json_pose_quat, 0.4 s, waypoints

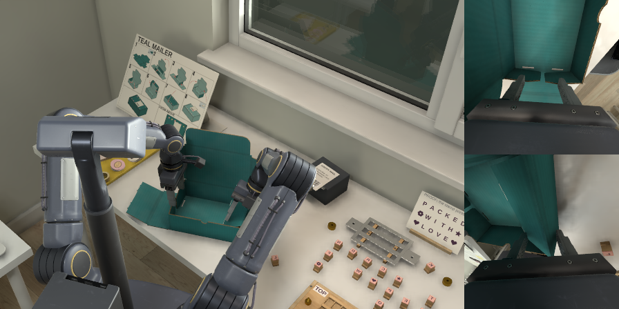R 450 -140 60, -36 34 -87, -10 -94 -32, 56. L 490 70 82, 1 -3 -100, -100 0 -1, 66. Base. Camera -648 -436 1343, 72 21 -66, 28 -96 0
{"right": {"position": [0.450, -0.140, 0.060], "rotation": [0.171, -0.967, 0.019, 0.188], "gripper": 0.056}, "left": {"position": [0.490, 0.070, 0.082], "rotation": [0.008, 0.707, -0.707, 0.014], "gripper": 0.066}, "base": [0.000, 0.000, 0.000]}

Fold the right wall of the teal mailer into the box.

{"right": {"position": [0.445, -0.152, 0.037], "rotation": [0.038, -0.977, -0.004, 0.209], "gripper": 0.023}, "left": {"position": [0.489, 0.071, 0.076], "rotation": [0.011, 0.707, -0.707, 0.011]}}
